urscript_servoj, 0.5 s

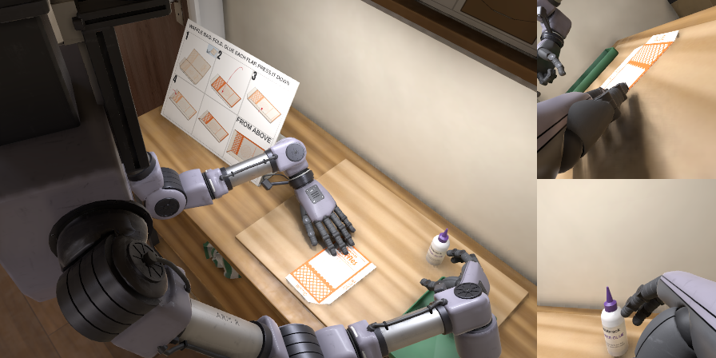R joints 34 11 65 67 -68 -17, 647 -174 100, -7 72 -69, 94 28 20, 71, tips 15 4 125, 24 90 126, 5 90 125, -11 40 66, -27 37 60. L joints 13 -6 86 41 -84 -82, 492 84 -24, 15 -18 -97, -14 97 -20, 30, tips 56 -103 74, 30 -143 97, 5 -153 102, -20 -145 98, -44 -120 88. Torso joints 478. Base. Camera 100 -574 1033, 24 62 -75, 93 -37 0
servoj([0.5915, 0.1933, 1.1273, 1.1711, -1.1889, -0.2992]) # right
rq_move(66) # right
set_thumb([0.015, 0.004, 0.125]) # right
set_index([0.024, 0.090, 0.126]) # right
set_middle([0.005, 0.090, 0.125]) # right
set_ring([-0.011, 0.040, 0.066]) # right
set_little([-0.027, 0.037, 0.060]) # right
servoj([0.2220, -0.1095, 1.5045, 0.7098, -1.4637, -1.4313]) # left
rq_move(176) # left
set_thumb([0.056, -0.103, 0.074]) # left
set_index([0.030, -0.143, 0.097]) # left
set_middle([0.005, -0.153, 0.102]) # left
set_ring([-0.020, -0.145, 0.098]) # left
set_little([-0.044, -0.120, 0.088]) # left
set_torso([0.478])
set_base([0.000, 0.000, 0.0000])

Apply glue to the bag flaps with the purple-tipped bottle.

servoj([0.5974, 0.1361, 1.0634, 1.1072, -0.9194, 0.1229]) # right
rq_move(64) # right
set_thumb([0.015, 0.003, 0.125]) # right
set_middle([0.005, 0.091, 0.126]) # right
set_ring([-0.011, 0.040, 0.067]) # right
servoj([0.2212, -0.1226, 1.4982, 0.6623, -1.4657, -1.4300]) # left
rq_move(215) # left
set_index([0.029, -0.138, 0.103]) # left
set_middle([0.005, -0.148, 0.107]) # left
set_ring([-0.020, -0.144, 0.097]) # left
set_little([-0.045, -0.122, 0.085]) # left
set_base([0.000, 0.000, 0.0001])
